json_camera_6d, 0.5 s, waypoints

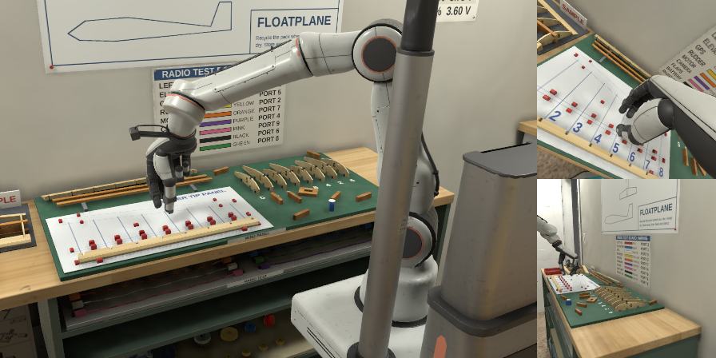R -247 55 1323, 1 95 30, -48 -26 84, 25, tips 21 43 177, 34 90 179, 9 90 178, -14 58 90, -31 57 80. Camera 669, 4 -92 -40
{"arm": {"position": [-0.247, 0.055, 1.323], "rotation": [-0.879, 0.155, -0.451, -0.477, -0.258, 0.840], "gripper": 0.025, "thumb": [0.021, 0.043, 0.177], "index": [0.034, 0.090, 0.179], "middle": [0.009, 0.090, 0.178], "ring": [-0.014, 0.058, 0.090], "little": [-0.031, 0.057, 0.080]}}

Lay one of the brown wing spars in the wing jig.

{"arm": {"position": [-0.323, -0.008, 1.500], "rotation": [-0.884, 0.156, -0.441, -0.466, -0.376, 0.801], "gripper": 0.025, "thumb": [0.021, 0.044, 0.177], "index": [0.034, 0.089, 0.179], "middle": [0.009, 0.090, 0.178], "ring": [-0.014, 0.057, 0.094], "little": [-0.030, 0.056, 0.085]}}
